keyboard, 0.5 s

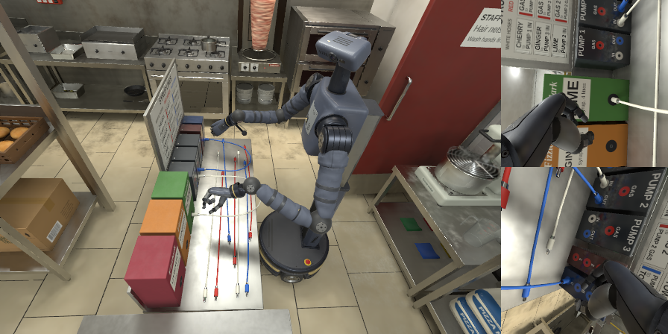R -160 863 1194, -36 59 73, -71 33 -62, 10, tips 16 30 124, 16 64 126, 7 44 74, -10 40 66, -22 39 60. L -132 834 590, -52 69 -51, 81 19 -56, 9, tips 15 -30 124, 15 -65 125, 6 -43 74, -10 -41 66, -21 -39 60. Base. Camera 1002, 4 70 72, 100 -6 0

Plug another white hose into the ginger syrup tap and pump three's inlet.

R> d5 f19 s17 k4 e14 j6 x1 L> d5 f2 s119 k1 q15 x1
